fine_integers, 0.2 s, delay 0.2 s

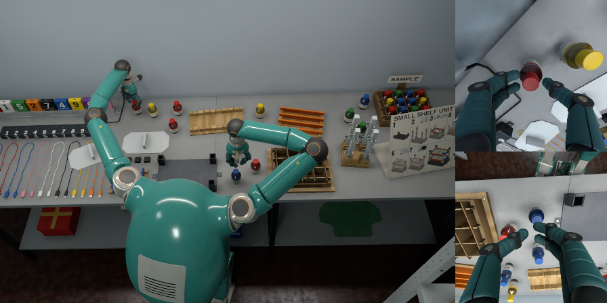R 343 -142 153, -1 -1 -100, -27 96 -1, 8, tips 0 -13 145, 12 11 146, -12 12 146. L 619 470 80, 0 1 -100, -46 -89 -1, 36, tips 0 27 145, 12 -26 146, -12 -26 146. Base. Camera -523 -407 1551, 54 19 -82, 26 -96 -5
34349,-14241,15297,4251,-31050,129,783,0,-1299,14521,1151,1148,14597,-1152,1239,14648,61877,46992,8037,-30426,7438,99,3584,0,2725,14544,1151,-2569,14610,-1152,-2569,14610,0,0,0

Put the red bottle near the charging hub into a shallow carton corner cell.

34350,-14242,15295,4252,-31049,129,781,0,-1222,14518,1151,1075,14589,-1151,1164,14640,61878,46995,8048,-30426,7437,97,2166,0,1842,14543,1152,-1893,14610,-1152,-1893,14610,-2,-8,0
